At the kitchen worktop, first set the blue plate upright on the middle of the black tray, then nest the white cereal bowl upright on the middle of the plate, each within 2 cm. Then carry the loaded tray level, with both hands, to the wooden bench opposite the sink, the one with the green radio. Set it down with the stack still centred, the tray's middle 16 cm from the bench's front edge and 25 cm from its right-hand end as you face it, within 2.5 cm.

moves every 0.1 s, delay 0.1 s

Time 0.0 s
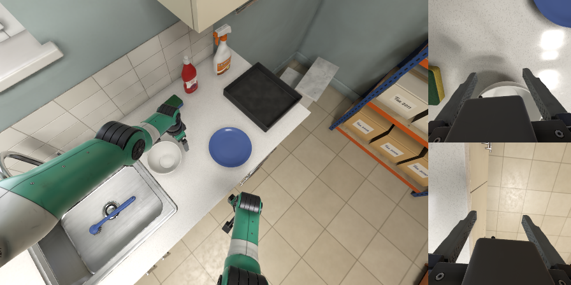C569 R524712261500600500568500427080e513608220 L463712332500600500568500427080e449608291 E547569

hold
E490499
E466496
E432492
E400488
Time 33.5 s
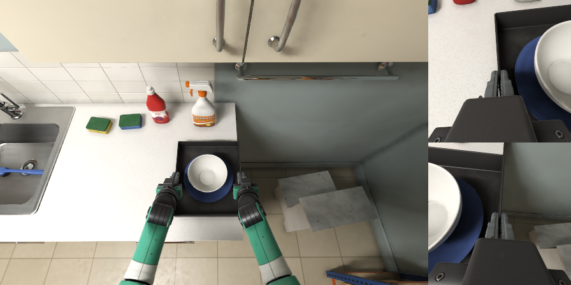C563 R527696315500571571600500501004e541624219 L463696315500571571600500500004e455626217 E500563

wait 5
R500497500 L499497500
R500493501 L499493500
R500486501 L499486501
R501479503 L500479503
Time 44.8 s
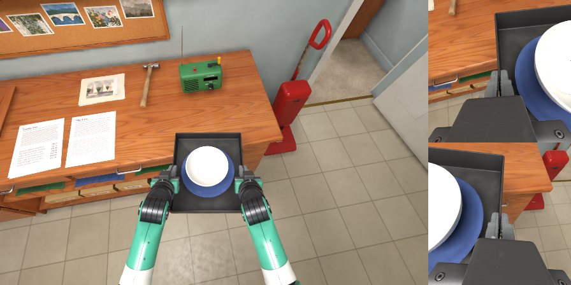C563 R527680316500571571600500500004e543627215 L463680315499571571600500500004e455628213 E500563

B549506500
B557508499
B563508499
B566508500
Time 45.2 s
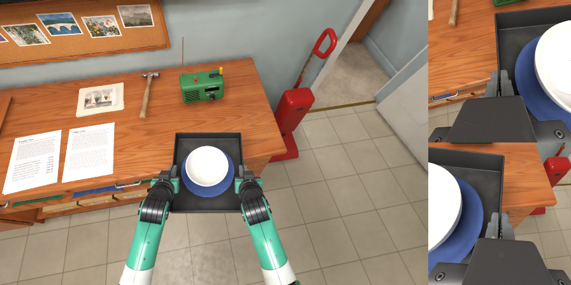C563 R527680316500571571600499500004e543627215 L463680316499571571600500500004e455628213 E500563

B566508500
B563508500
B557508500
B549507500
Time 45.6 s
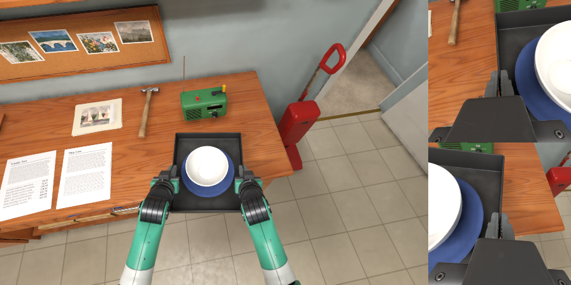C563 R527680316500571571600499500004e543627214 L463680316499571571600500500004e455628213 E500563

B540505499
hold
hold
hold
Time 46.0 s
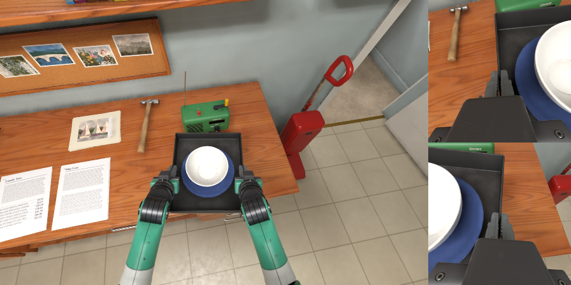C563 R527680317500570571600499500004e543627214 L463679317499570571600500500004e455628212 E500563

hold
hold
hold
hold
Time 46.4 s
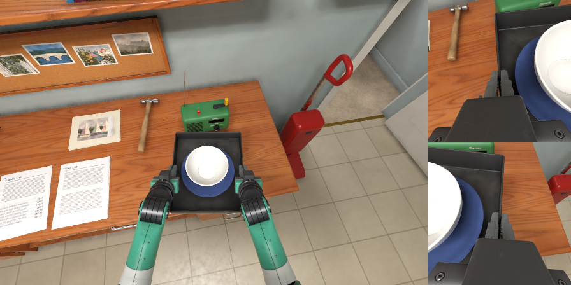C563 R527680316500571571600499500004e543627214 L463680316499571571600500500004e455628213 E500563

hold
R504498503 L504497502500499500500
R509496507501499500500 L509496504
R518494515501498499500 L518493508500497500500
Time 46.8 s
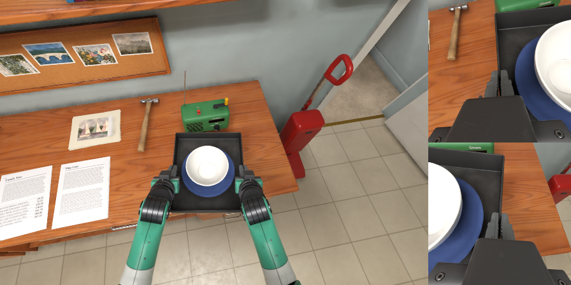C563 R527680316500571571600500500004e543627215 L463680316499571571600500501004e455628213 E500563

R526492522501496499500 L527491511500495500500
R534490528501495499500 L534490514500494500500
R539488531501494499500 L540489516500494500500
R540488533501494499500 L541488517500494499500
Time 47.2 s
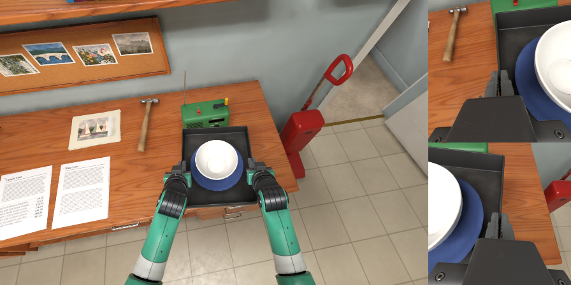C563 R537677324495570571600500507004e546625220 L473677320494571571600501507004e459625218 E500563

R540488532500494499500 L541488517500494499500
R538489530500495499500 L539488515500494500500
R534489527500496499500 L536489514500495500500
R526492521500497499500 L527492510500496500500
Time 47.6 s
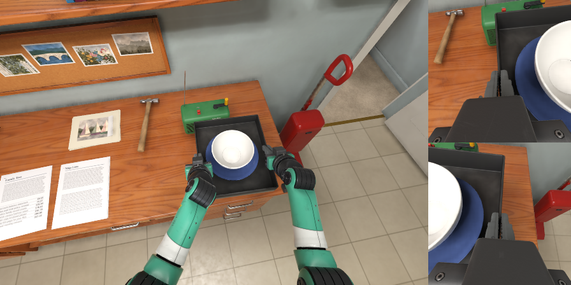C563 R550674335489570570599500515004e553617231 L487674326489571570599501515004e469617227 E500563

R517494515501498499500 L518494507500497500500
R508497508 L509497504
R504498503
hold
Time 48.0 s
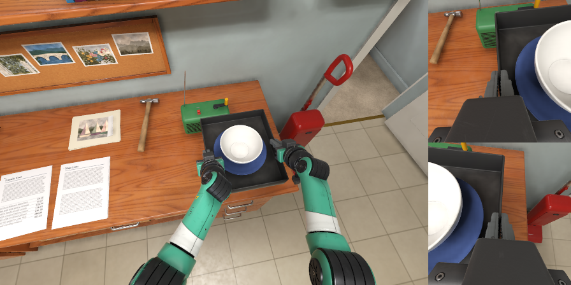C563 R556672340487570570598500519004e557611239 L493672328486571570598500519004e476610233 E500563

L500498500500500500500
R500499501
hold
hold
hold
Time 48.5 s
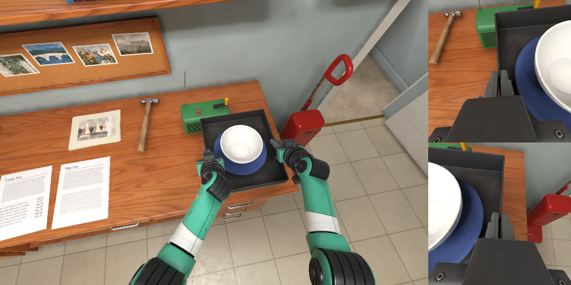C563 R556672340487570570598500518004e557611239 L493672328487571570598500519004e476610233 E500563

hold
R501499502 L500499501
hold
R501498503
R501498502 L500498501
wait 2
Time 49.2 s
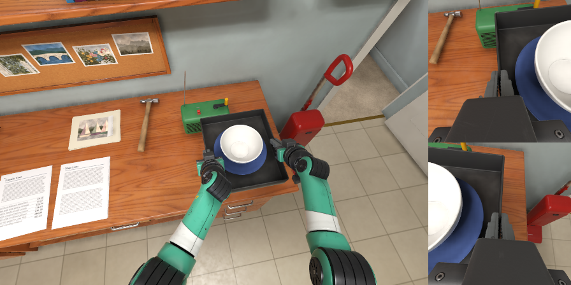C563 R556672340487570570598499519004e557610239 L493672328487571570598500519004e476610234 E500563

hold
R501501501 L500501501
R501505501e500505501 L500505501e500506500
R501512501e500512501 L500512501e500514500
R501519501e500519501 L500519500e500521500
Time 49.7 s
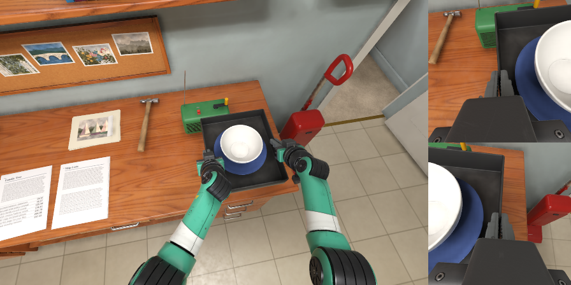C563 R556673340487570570598499518004e557609239 L493672329487571570598500518004e476609234 E500563

R501526501e501520503 L500526500e501522501
R501527501e501520504 L501527501e501522502
R501525501e501521503 L501525501e501522501
R501521501e500522501 L501521501e500523500
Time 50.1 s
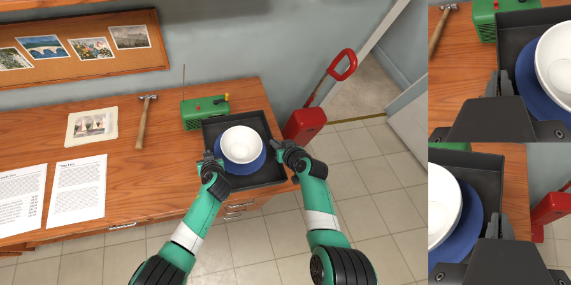C563 R556674340487570570598500519004e558608240 L493674328487571570598500518004e476608234 E500563

R501519502e500522500 L500519501e500524499
R501521502e500522501 L500521501e500524499
R501521501e500523500 L500521501e500525499
R501522501e500523501 L500522501e500524500
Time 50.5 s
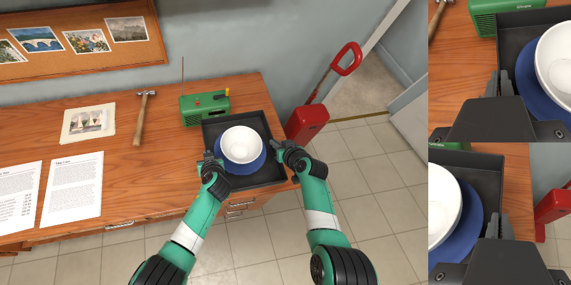C563 R556674340487570570598500519004e558608240 L493674328487571570598500519004e476608235 E500563

R501520501e500523500 L500520501e500524499
R501520501e500523500 L500520501e500524499
R501519502e500523500 L500519501e500524499
R501521501e500523501 L500521501e500524499
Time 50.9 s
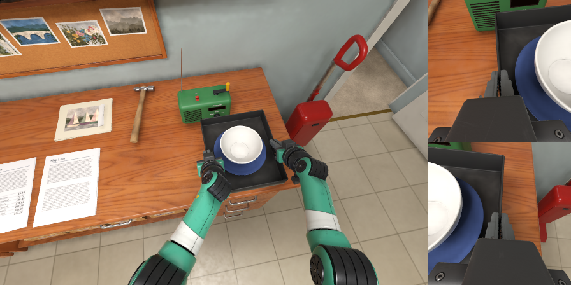C563 R556674340487570570598500519004e558608240 L493674328487571570598500518004e476608235 E500563

R501521501e500523501 L500521501e500524499
R501521501e500523501 L500521501e500524499
R501520501e500523500 L500520501e500525499
R501516501e500525498 L500516501e499527497
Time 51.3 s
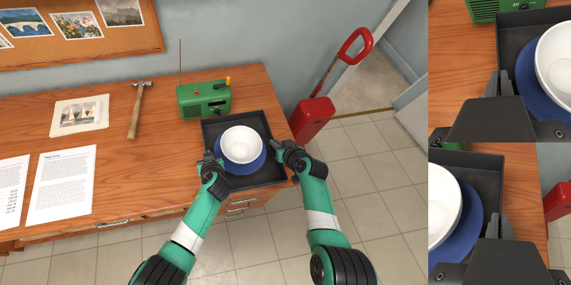C563 R556674340487570570598500519004e558608240 L493674328487571570598500518004e476608235 E500563

R501509501e500520498 L500509500e499521497
Re500510499 Le500511499
hold
hold
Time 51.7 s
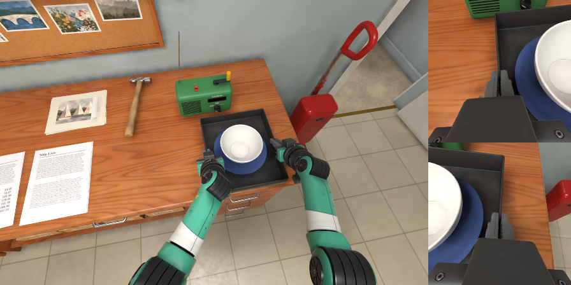C563 R556672340487570570598500519004e557610240 L493672328487571570598500519004e476610234 E500563

R501500501500501499500
hold
L500499501
R501501501 L500500501
R501502501 L500502501
R501505501 L500505500
